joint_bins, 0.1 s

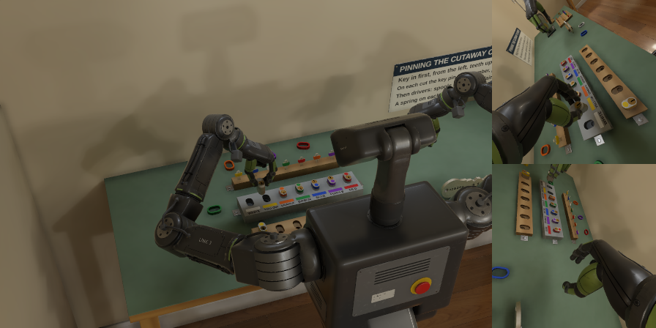R joints 115 78 -105 100 117 -67 -35, 448 -344 954, 0 0 -100, 58 81 0, 50, tips 15 14 124, 24 79 125, 6 79 125, -10 40 66, -22 39 59. L joints 64 34 -42 93 93 -94 -38, 470 120 917, -1 1 -100, 0 100 1, 14, tips 15 -32 124, 23 -62 126, 6 -61 126, -10 -43 56, -22 -42 51. Torso joints 317. Base. Camera -745 488 1998, 75 -20 -63, -29 -96 -4

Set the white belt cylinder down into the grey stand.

128 128 128 128 128 128 128 134 128 128 128 128 128 128 128 128 128 128 128 128 128 128 128 126 130 128 124 128 128 122 1 128 128 128 128 128 128 128 128 128 128 128 128 128 128 128 128 128 128 128
